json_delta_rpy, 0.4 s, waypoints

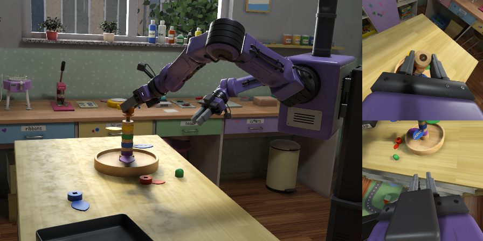R 490 11 141, 29 76 -58, 93 -36 0, 20. L 624 290 222, 82 -1 -57, -1 -100 0, 41. Camera -254 1569 543, 45 -86 -23, -88 -47 6

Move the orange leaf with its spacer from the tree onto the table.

{"right": {"position": {"x": -0.3, "y": 0.5, "z": -0.6}, "rotation": {"roll": 0.2, "pitch": 0.2, "yaw": -0.3}}, "left": {"position": {"x": -10.2, "y": 34.1, "z": 25.2}, "rotation": {"roll": 0.0, "pitch": -0.2, "yaw": 0.0}, "grip": 0.38}}
